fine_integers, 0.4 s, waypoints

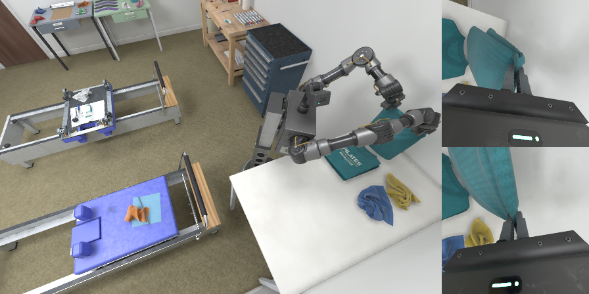R 757 71 1186, 53 41 -74, 57 48 67, 7. L 627 244 1187, 54 40 -74, 57 48 67, 7. Base. Camera -195 -909 2081, -17 52 -84, 96 27 -2
75747,7058,118564,11408,24042,9074,707,62659,24422,118653,11418,24002,9032,700,0,0,0

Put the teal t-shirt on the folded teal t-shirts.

67612,597,107958,11702,24457,8283,563,54425,17999,107946,11715,24540,8223,555,0,0,1
